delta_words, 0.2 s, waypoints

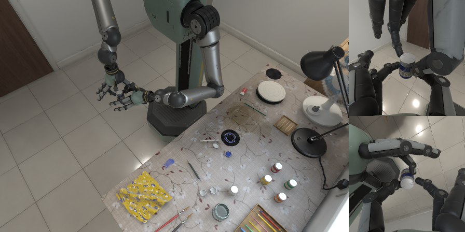R -274 803 681, 0 100 0, -95 0 -32, 36, tips 0 -28 145, 23 103 129, 0 26 146, -23 103 129. L -271 828 681, -91 30 29, 31 1 95, 27, tips 0 23 144, 23 -78 145, 0 -21 146, -23 -78 145. Camera 965, 0 83 55, 100 0 0

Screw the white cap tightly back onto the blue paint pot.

R right 0 tipaway 0 close 2t500502500i500500501m500498500r500499500 L right 0 close 15t500473488i500500500m500540478r500499500
